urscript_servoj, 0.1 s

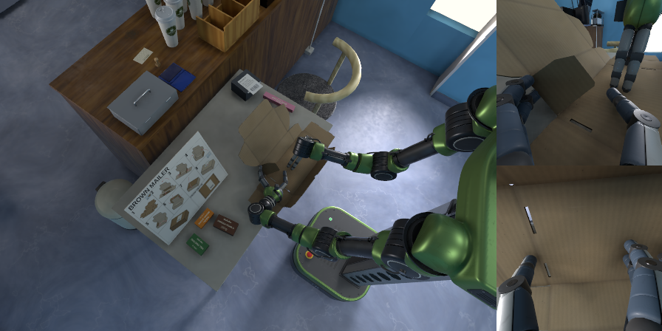R joints -22 9 89 -39 -108 -74, 503 -123 797, 7 1 -100, 3 100 1, 126, tips 0 -75 145, 12 74 147, -12 74 146. L joints 4 13 54 73 -99 -30, 553 26 813, 49 -86 -11, -86 -47 -18, 102, tips 0 51 147, 12 -72 144, -12 -65 146. Torso joints 634. Base. Camera 389 567 2170, 19 -34 -92, -82 -57 4
servoj([-0.3838, 0.1556, 1.5534, -0.6847, -1.8839, -1.2931]) # right
rq_move(0) # right
set_thumb([0.000, -0.075, 0.145]) # right
set_index([0.012, 0.074, 0.147]) # right
set_middle([-0.012, 0.074, 0.146]) # right
servoj([0.0722, 0.2343, 0.9362, 1.2792, -1.7212, -0.5211]) # left
rq_move(48) # left
set_thumb([0.000, 0.051, 0.147]) # left
set_index([0.012, -0.072, 0.144]) # left
set_middle([-0.012, -0.065, 0.146]) # left
set_torso([0.634])
set_base([0.000, 0.000, 0.0000])

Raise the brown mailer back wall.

servoj([-0.3927, 0.1524, 1.5291, -0.6929, -1.8658, -1.2779]) # right
rq_move(20) # right
set_thumb([0.000, -0.065, 0.149]) # right
set_index([0.012, 0.059, 0.152]) # right
servoj([0.0557, 0.1708, 1.0463, 1.2388, -1.6650, -0.5389]) # left
rq_move(86) # left
set_thumb([0.000, 0.045, 0.147]) # left
set_index([0.012, -0.051, 0.149]) # left
set_middle([-0.012, -0.049, 0.148]) # left
set_base([0.000, 0.000, 0.0001])
